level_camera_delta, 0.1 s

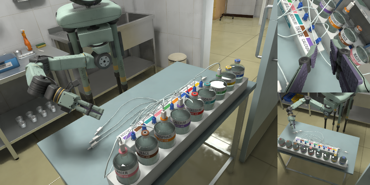R -219 478 642, 85 50 -15, 16 -52 -84, 26. Base. Camera 666, -6 53 84, 99 12 0

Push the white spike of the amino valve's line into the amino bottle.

R492510519503493518500
